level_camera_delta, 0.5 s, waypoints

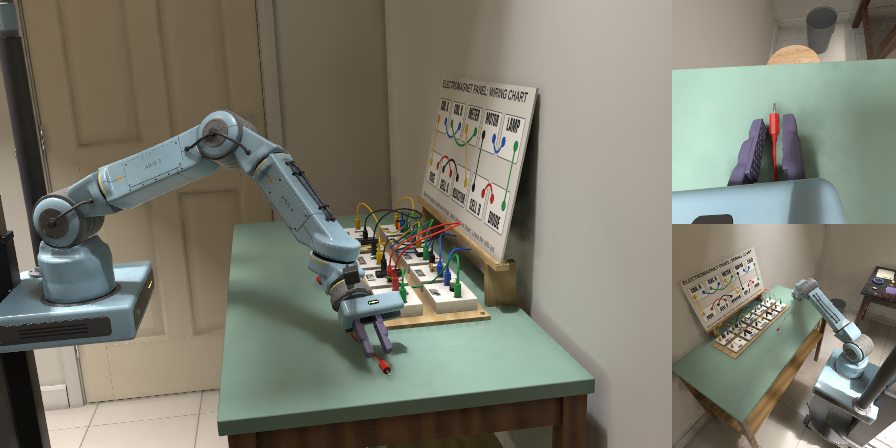R 30 467 1002, 28 59 -76, -94 1 -34, 21. Base. Camera 1304, -1 25 97, 100 6 0

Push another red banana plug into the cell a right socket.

R509509500499511500496
